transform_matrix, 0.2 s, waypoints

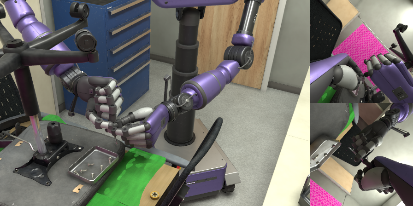R 684 -589 955, 95 -28 11, 29 96 -3, 0, tips 61 114 179, 36 74 111, 10 70 112, -17 66 102, -39 65 96. L 586 -537 852, -18 -98 -7, -98 18 0, 0, tips 27 -91 211, 30 -105 215, 11 -79 109, -18 -75 97, -39 -73 88. Camera 1647 -705 1605, -81 26 -52, 29 96 2
right matrix: 0.097 0.289 0.952 0.684 -0.059 0.957 -0.284 -0.589 -0.994 -0.029 0.110 0.955; gripper: 0.000; thumb: 0.061 0.114 0.179; index: 0.036 0.074 0.111; middle: 0.010 0.070 0.112; ring: -0.017 0.066 0.102; little: -0.039 0.065 0.096
left matrix: -0.014 -0.984 -0.176 0.586 -0.070 0.176 -0.982 -0.537 0.997 -0.001 -0.071 0.852; gripper: 0.000; thumb: 0.027 -0.091 0.211; index: 0.030 -0.105 0.215; middle: 0.011 -0.079 0.109; ring: -0.018 -0.075 0.097; little: -0.039 -0.073 0.088

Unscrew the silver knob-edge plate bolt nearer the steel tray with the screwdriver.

right matrix: 0.089 0.284 0.955 0.684 -0.059 0.958 -0.280 -0.589 -0.994 -0.031 0.102 0.957; thumb: 0.061 0.115 0.178; index: 0.037 0.073 0.110; little: -0.038 0.066 0.095
left matrix: -0.011 -0.985 -0.174 0.587 -0.071 0.174 -0.982 -0.536 0.997 0.001 -0.072 0.851; thumb: 0.027 -0.102 0.206; index: 0.031 -0.094 0.212; middle: 0.011 -0.079 0.110; ring: -0.018 -0.076 0.097; little: -0.038 -0.073 0.088
